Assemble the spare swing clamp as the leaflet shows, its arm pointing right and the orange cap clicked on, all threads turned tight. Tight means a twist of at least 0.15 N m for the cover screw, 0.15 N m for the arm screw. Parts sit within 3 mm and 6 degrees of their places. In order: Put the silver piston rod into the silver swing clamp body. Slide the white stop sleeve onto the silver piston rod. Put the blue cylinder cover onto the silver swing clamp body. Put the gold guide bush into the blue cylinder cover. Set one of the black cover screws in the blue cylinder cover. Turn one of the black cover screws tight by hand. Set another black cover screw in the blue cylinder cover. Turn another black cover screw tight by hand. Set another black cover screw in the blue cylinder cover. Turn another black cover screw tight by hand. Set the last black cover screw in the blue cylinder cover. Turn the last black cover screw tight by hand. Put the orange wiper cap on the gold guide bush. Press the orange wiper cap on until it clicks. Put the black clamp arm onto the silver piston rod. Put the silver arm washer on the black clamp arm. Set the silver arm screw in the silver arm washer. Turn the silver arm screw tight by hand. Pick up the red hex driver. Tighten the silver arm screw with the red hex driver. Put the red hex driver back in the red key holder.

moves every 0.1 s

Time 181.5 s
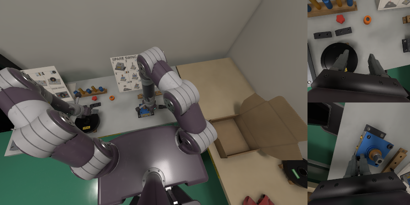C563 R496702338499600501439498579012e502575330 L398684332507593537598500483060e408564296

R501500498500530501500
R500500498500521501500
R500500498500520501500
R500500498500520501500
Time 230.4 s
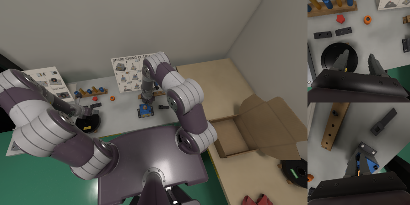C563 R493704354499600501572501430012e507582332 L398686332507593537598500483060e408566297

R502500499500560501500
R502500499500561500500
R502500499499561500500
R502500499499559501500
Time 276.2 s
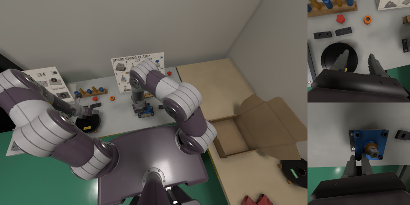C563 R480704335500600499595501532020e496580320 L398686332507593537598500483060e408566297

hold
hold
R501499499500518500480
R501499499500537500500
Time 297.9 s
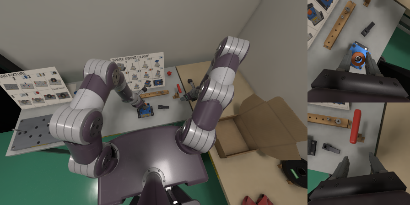C563 R564693362482593533587499550060e572570337 L488691345536591520550499413041e462571313

L499504498
L499505498
L499505499
L499505499
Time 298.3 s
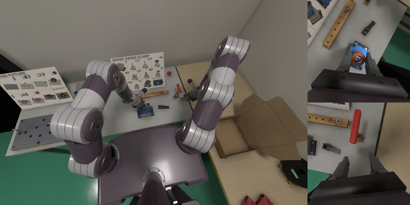C563 R564693362482593533587499550060e572570337 L488693345536591520550499413041e462574314

L499505499
L499505499
L499504499
L499504498
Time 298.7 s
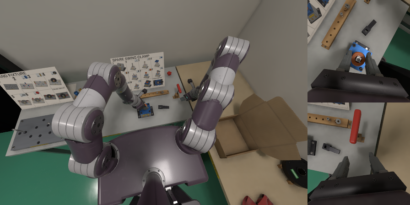C563 R564693362482593533587499550060e572570337 L488695345536591520550499413041e462576315

L499505498
L499505499
L499505499
L500504499
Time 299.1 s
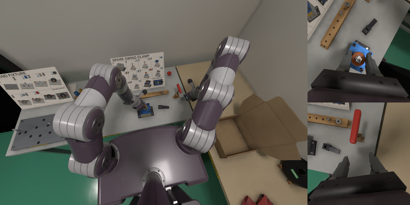C563 R564693362482593533587499550060e572570337 L488698345536591520550499413041e462578315

L500504499
L499505499
L499505499
L499504498
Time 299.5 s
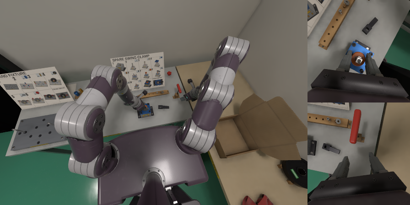C563 R564693362482593533587499550060e572570337 L488700345537591520550499413041e462580316

L499503498
hold
hold
L499500499
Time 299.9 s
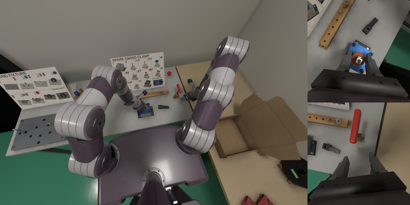C563 R564693362482593533586499550060e572571337 L488700345537591521550500413041e462580316

hold
hold
hold
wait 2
L499500498500500500510
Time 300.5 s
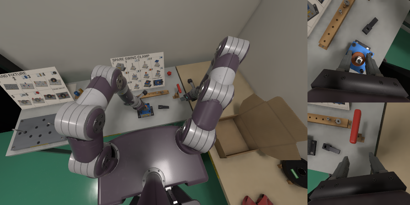C563 R564693362482593533587499550060e572570337 L488700345537591520550499413041e462580316

L499500498500500500508
hold
hold
L499495499
L499489499
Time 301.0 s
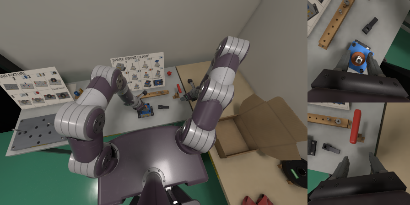C563 R564693361482593533586499550060e572570337 L488700345536591520550499413049e462580315

L500488499
L501492500
L501496499
hold
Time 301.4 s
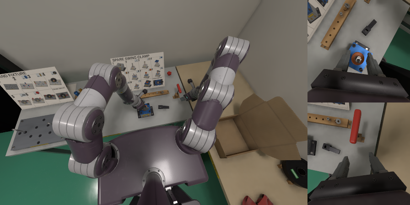C563 R564693362482593533587499550060e572570337 L488696345536591520550499413049e462577315

hold
L499500499500500500478
hold
hold
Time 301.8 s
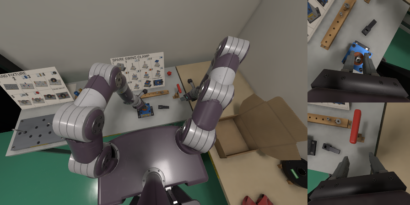C563 R564693362482593533587499550060e572570337 L488696345536591520550499413027e462577315

hold
hold
L499502499
L499505499
L499506499
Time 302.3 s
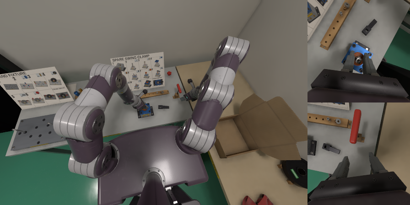C563 R564693362482593533587499550060e572570337 L488697346536591520550499413027e462578315

L499506498
hold
hold
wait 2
L499501498
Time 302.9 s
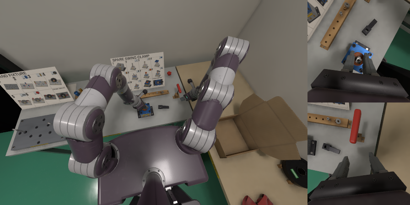C563 R564693362482593533586499550060e572571337 L488698346536591521550500413027e462578316

L499497498
L499496498
hold
hold
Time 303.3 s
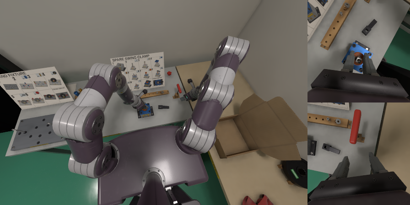C563 R564693361482593533586499550060e572570336 L488697345536591520550499413027e462577315

hold
hold
L500498499
L499492499
